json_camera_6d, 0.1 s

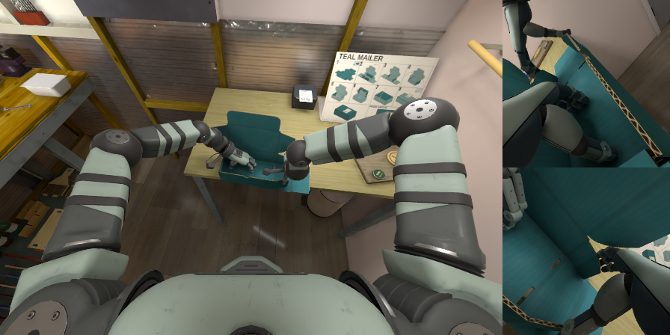R 133 12 715, -1 53 85, 20 -83 52, 81, tips 12 -26 93, 17 106 92, 3 102 97, -11 101 96. L -39 9 762, 1 53 85, -99 -9 7, 71, tips 14 4 104, 18 -79 105, 3 -80 104, -10 -81 102. Base. Head 0 58. Camera 1523, 0 -53 -85
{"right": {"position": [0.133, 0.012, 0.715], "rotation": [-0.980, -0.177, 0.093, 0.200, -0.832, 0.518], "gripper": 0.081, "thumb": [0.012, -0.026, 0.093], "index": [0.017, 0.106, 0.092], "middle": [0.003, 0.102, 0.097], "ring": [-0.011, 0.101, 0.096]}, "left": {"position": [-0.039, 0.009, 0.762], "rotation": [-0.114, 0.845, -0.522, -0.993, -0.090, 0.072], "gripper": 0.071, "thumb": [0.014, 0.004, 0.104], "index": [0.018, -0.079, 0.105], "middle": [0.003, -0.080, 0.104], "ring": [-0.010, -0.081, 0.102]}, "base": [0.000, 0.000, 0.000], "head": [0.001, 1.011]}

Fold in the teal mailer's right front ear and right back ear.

{"right": {"position": [0.133, 0.011, 0.718], "rotation": [-0.980, -0.177, 0.095, 0.200, -0.832, 0.517], "gripper": 0.081, "thumb": [0.012, -0.024, 0.094], "index": [0.017, 0.105, 0.093], "middle": [0.003, 0.101, 0.097], "ring": [-0.010, 0.101, 0.096]}, "left": {"position": [-0.042, 0.018, 0.774], "rotation": [-0.113, 0.839, -0.532, -0.994, -0.090, 0.069], "gripper": 0.056, "thumb": [0.013, 0.000, 0.105], "index": [0.017, -0.079, 0.105], "middle": [0.004, -0.079, 0.105], "ring": [-0.010, -0.081, 0.102]}, "base": [0.000, 0.000, 0.000], "head": [0.001, 1.011]}
